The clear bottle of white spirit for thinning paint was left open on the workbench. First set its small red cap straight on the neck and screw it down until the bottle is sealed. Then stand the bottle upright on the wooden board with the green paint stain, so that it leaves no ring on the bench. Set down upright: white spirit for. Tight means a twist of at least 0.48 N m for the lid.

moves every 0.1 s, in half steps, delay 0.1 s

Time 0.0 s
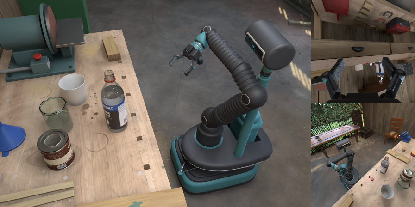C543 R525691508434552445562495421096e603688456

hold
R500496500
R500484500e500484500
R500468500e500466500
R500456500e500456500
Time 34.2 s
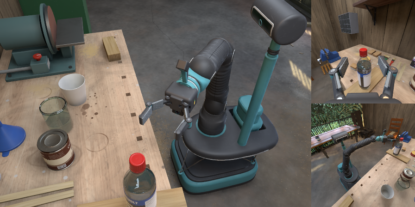C543 R500613347449504414414500551080e565649478

hold
hold
hold
hold
hold
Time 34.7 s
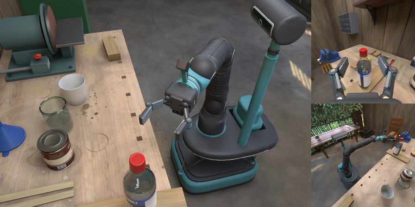C543 R500613347449504414414500551080e565649478

done
